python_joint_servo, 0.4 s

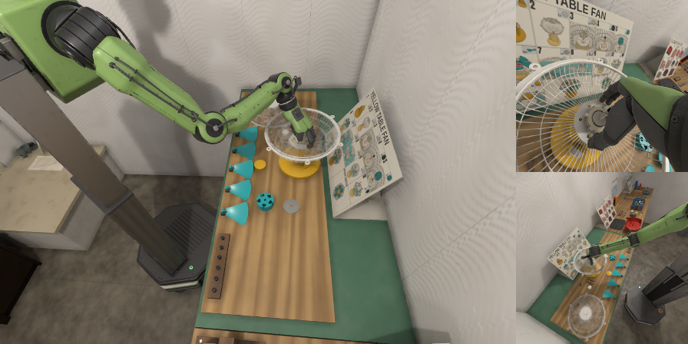R joints 18 34 76 -94 96, 479 -505 168, 12 7 -99, -25 -96 -10, 76, tips 14 3 124, 24 92 125, 6 96 125, -10 40 64. Torso joints 929. Base. Camera -153 -857 887, 44 42 -79, 62 -78 -7
arm.servo_j([0.318, 0.589, 1.326, -1.645, 1.673])
arm.gripper.move(0.076)
arm.move_thumb(0.014, 0.003, 0.124)
arm.move_index(0.024, 0.092, 0.125)
arm.move_middle(0.006, 0.096, 0.125)
arm.move_ring(-0.010, 0.040, 0.064)
torso.move(0.929)
base.move(0.000, 0.000, 0.000)

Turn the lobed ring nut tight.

arm.servo_j([0.221, 0.619, 1.428, -1.470, 1.279])
arm.gripper.move(0.073)
arm.move_index(0.024, 0.091, 0.125)
arm.move_middle(0.006, 0.091, 0.125)
arm.move_ring(-0.010, 0.041, 0.066)
